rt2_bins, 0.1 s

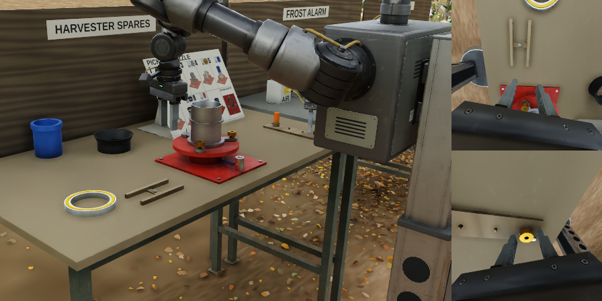R 457 -459 31, -12 29 -95, -93 -38 0, 42. L 552 213 173, 1 0 -100, 98 -20 1, 38. Base. Camera -401 1177 565, 58 -75 -33, -78 -62 3

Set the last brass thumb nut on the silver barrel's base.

0 128 128 127 128 128 128 158 128 128 128 128 128 128 166 128 128 128
